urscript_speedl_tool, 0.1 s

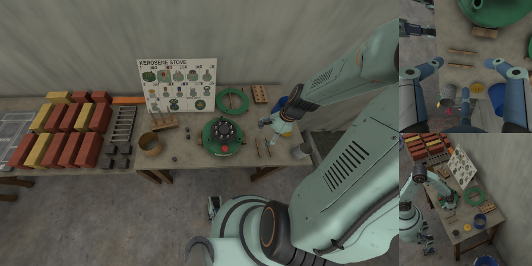R 328 595 307, -1 100 1, 35 -1 94, 83, tips 0 -54 146, 41 24 146, -41 24 146. Base. Head 0 62. Camera 747, 0 89 46, 100 0 0

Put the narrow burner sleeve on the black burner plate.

speedl(in_tool([-0.226, 0.034, 0.025, 0.00, 0.00, 0.00]), a=5)
rq_move(109)
set_thumb([0.000, 0.019, 0.000])
set_index([0.000, 0.000, 0.000])
set_middle([0.000, 0.000, 0.000])
set_base([0.000, 0.000, 0.00])
set_head([0.00, 0.00])
